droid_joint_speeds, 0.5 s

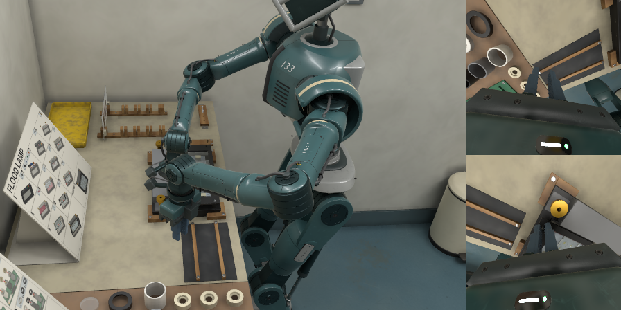R joints 67 -2 -93 73 69 -81 37, 415 90 67, 0 1 -100, 66 -75 0, 8. L joints 85 65 -103 110 -98 74 5, 414 305 139, 1 0 -100, -67 -74 0, 19. Torso joints 452. Base. Camera 461 1297 1124, -14 -80 -59, -99 12 7

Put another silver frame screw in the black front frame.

[-0.02, -0.01, 0.00, -0.03, 0.00, 0.02, -0.02, 1.00, 0.00, 0.00, 0.00, 0.00, 0.00, 0.00, 0.00, 0.82, 0.000, 0.000, 0.000, 0.000]
